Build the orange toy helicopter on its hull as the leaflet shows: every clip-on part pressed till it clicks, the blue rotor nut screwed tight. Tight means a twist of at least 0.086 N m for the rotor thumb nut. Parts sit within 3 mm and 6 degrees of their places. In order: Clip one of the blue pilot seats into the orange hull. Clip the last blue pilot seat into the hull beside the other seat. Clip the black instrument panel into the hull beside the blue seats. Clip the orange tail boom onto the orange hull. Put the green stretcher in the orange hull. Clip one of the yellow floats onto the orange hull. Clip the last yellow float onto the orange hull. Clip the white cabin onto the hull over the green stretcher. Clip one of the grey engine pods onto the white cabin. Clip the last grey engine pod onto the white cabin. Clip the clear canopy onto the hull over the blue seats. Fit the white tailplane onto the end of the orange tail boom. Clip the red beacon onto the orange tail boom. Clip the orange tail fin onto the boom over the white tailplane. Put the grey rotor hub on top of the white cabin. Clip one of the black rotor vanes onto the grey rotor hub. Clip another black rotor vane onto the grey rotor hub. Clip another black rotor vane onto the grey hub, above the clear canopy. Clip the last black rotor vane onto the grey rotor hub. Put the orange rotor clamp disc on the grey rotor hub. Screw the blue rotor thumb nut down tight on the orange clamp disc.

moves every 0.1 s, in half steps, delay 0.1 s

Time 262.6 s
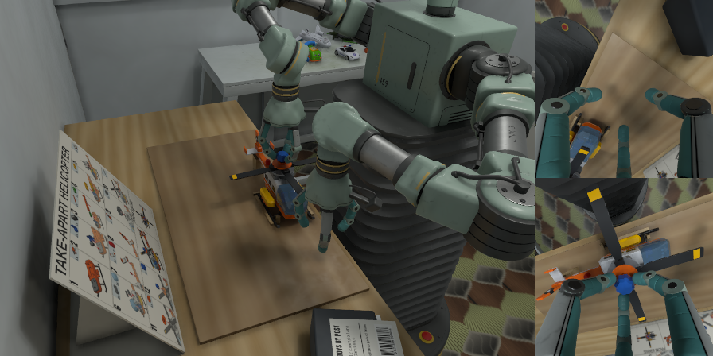C536 R508632458500600500455500411026t500480646i519511647m481511647e485547519 L528641400500600500488500401070t500543645i537479645m463478645e578586351

Rt500501500i499500500m501499500
Rt500503499i495497498m505497498
Rt500506497i490494496m510494496
Ri491495496
R502498501500514500500
R503498502500540500500
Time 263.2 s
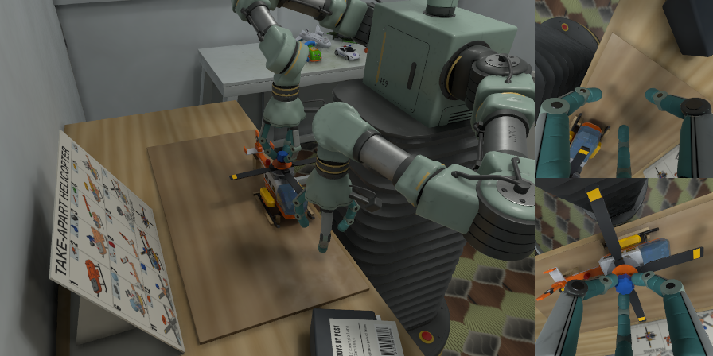C536 R508632458500600500454500411023t500482646i518510646m482510647e485547519 L528641400500600500488500401070t500543645i537479645m463478645e578586351

R503498502500574500500
R501498503500606500500
R501498503500628500500
R501500503500638500500
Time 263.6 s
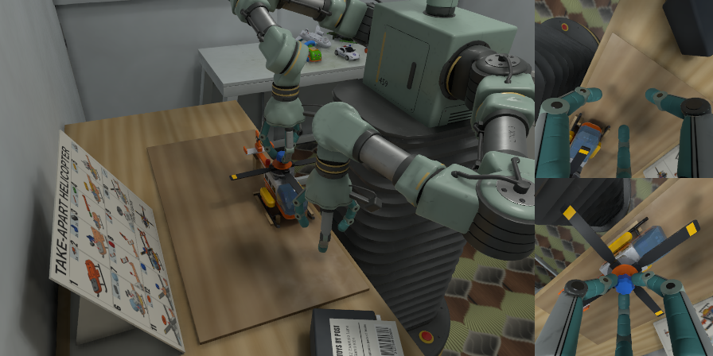C536 R508632458500600501416501445023t500482646i518510646m483510646e485549520 L528641400500600500488500401070t500543645i537479645m463478645e578586351

R502500504499642502500
R502498504499644502500e490534505
R502498504499644502500
R501498503500644500500
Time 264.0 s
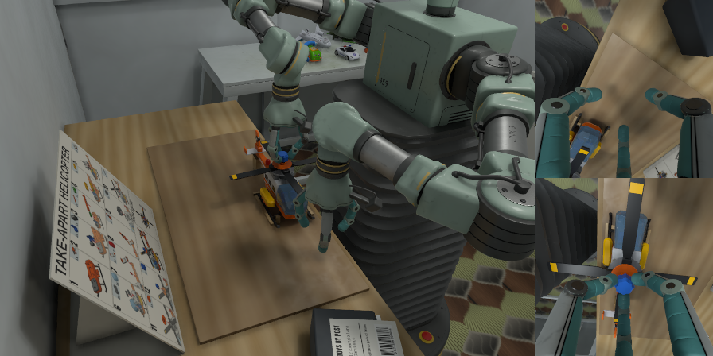C536 R509632458500600500403500523023t500482646i518510646m483510646e483553521 L528641400500600500488500401070t500543645i537479645m463478645e578586351

R501500503500644500500
R502500504500644500500
R502500504499644502500
R502500504499644502500
